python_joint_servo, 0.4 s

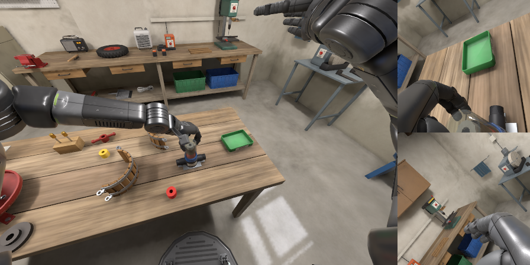R joints 98 52 -52 125 -147 92 -36, 512 -222 565, 87 49 -10, 49 -87 3, 96, tips 15 -12 123, 21 106 124, 4 106 125, -13 107 122, -28 104 102. L joints 111 27 -118 107 75 -35 40, 464 -1 143, -1 0 -100, -63 78 0, 47, tips 14 -15 124, 24 -76 125, 6 -78 126, -10 -42 56, -22 -42 51. Torso joints 273. Base. Head -4 42. Camera 104 -9 585, 70 -6 -72, -8 -100 0
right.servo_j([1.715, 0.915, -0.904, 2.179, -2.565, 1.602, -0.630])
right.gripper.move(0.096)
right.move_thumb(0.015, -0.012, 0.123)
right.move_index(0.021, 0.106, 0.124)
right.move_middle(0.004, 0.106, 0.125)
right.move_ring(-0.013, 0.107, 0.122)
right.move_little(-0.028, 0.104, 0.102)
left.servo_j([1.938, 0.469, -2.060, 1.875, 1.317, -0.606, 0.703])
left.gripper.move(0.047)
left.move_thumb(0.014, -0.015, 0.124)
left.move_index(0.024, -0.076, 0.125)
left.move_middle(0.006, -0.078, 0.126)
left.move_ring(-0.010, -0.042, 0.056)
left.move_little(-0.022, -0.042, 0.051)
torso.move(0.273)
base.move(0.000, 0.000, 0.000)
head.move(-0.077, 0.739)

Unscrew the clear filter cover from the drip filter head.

right.servo_j([1.712, 0.917, -0.905, 2.182, -2.567, 1.601, -0.628])
left.servo_j([1.799, 0.333, -1.866, 1.936, 0.977, -1.315, 1.703])
left.gripper.move(0.032)
left.move_thumb(0.019, -0.044, 0.117)
left.move_index(0.022, -0.061, 0.123)
left.move_middle(0.006, -0.061, 0.120)
left.move_ring(-0.011, -0.042, 0.057)
torso.move(0.275)
